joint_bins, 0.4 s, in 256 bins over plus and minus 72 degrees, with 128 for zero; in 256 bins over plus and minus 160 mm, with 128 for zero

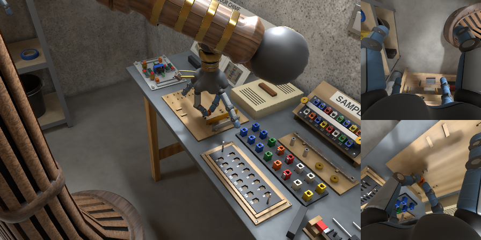R joints 74 73 -123 118 57 -74 68, 483 -361 59, -1 -5 -100, 97 -24 0, 13, tips 0 -16 179, 137 0 165, 0 16 179, -138 0 164. L joints 3 75 94 125 -75 -96 -15, 293 653 278, 0 0 -100, 39 -92 0, 195, tips 0 110 179, 110 0 179, 0 -110 179, -110 0 179. Torso joints 532. Base. Camera -300 -779 788, 61 43 -66, 57 -82 0

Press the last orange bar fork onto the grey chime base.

126 129 129 130 128 127 128 0 128 129 128 128 128 128 128 127 128 132 128 131 128 128 128 128 128 128 128 255 128 128 128 128 128 128 128 128 128 128 128 128 128 128 128 128
